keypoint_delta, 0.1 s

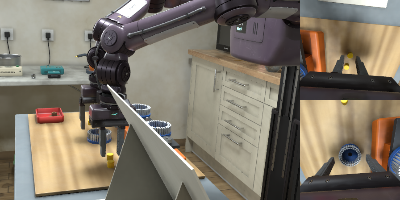R -137 373 1125, 0 100 0, 95 0 31, 92. L -82 380 930, 0 100 0, -95 0 -32, 32. Base. Camera 435, 1 25 97, 100 -5 0

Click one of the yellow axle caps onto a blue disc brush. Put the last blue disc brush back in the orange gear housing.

R500508499 L499506500 B500500500
